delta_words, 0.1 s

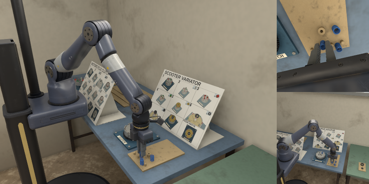R -1 599 816, -1 100 0, 51 0 -86, 16. Base. Camera 639, -1 37 93, 100 2 0

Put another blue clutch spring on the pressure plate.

R up 26 tipaway 0 close 7 B500500500
